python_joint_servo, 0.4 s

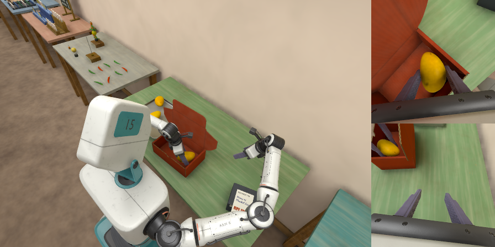R joints 96 39 -82 63 -67 85 -53, 604 -190 162, 10 49 -86, 98 -19 1, 68. L joints 85 31 -78 118 -102 89 48, 421 46 74, 23 -17 -96, -61 -79 -1, 67. Torso joints 340. Base. Camera -59 -411 1046, 50 48 -72, 69 -72 0
right.servo_j([1.682, 0.674, -1.432, 1.093, -1.167, 1.476, -0.929])
right.gripper.move(0.068)
left.servo_j([1.490, 0.541, -1.369, 2.066, -1.782, 1.556, 0.843])
left.gripper.move(0.067)
torso.move(0.340)
base.move(0.000, 0.000, 0.000)

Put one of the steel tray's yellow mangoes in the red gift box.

right.servo_j([1.682, 0.675, -1.432, 1.095, -1.167, 1.475, -0.928])
left.servo_j([1.402, 0.556, -1.436, 2.074, -1.899, 1.487, 0.844])
left.gripper.move(0.063)
